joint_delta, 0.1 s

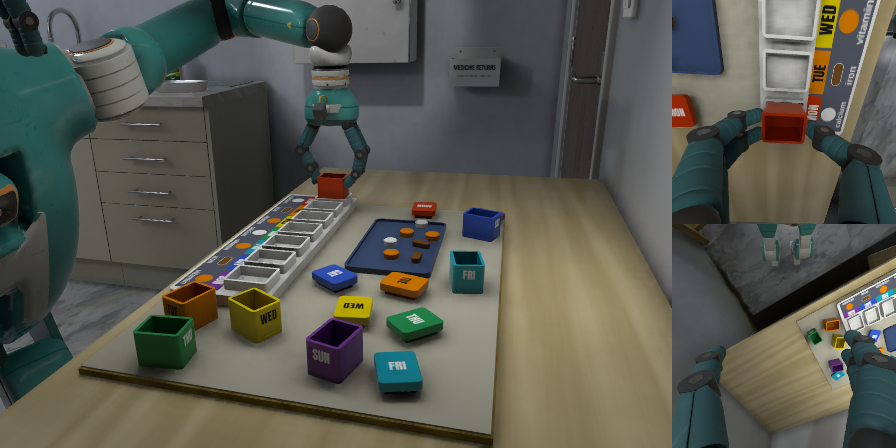R joints 153 54 -77 99 131 -101 -6, 370 -36 307, 0 0 -100, 0 100 0, 126, tips 0 -75 146, 12 74 147, -12 74 147. L joints 110 138 -90 123 -74 82 -145, 284 511 71, 0 -1 -100, -90 -44 0, 41, tips 0 29 145, 12 -29 146, -12 -29 146. Torso joints 384. Base. Camera 923 -162 310, -65 69 -33, 73 68 -3

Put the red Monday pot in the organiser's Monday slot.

L496499491503495488501486t500483495i500513496m500513496
